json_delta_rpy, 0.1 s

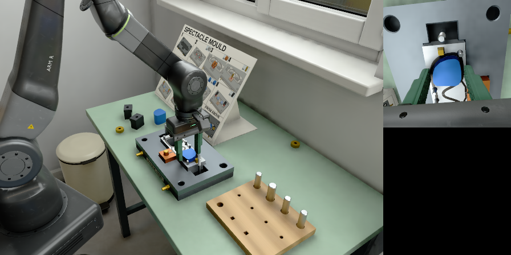R 414 -226 53, 1 0 -100, -91 42 -1, 49. Camera -166 -630 611, 69 47 -56, 56 -83 0

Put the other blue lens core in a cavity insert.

{"arm": {"position": {"x": 1.5, "y": 3.3, "z": 10.7}, "rotation": {"roll": 0.0, "pitch": 0.1, "yaw": 1.3}}}
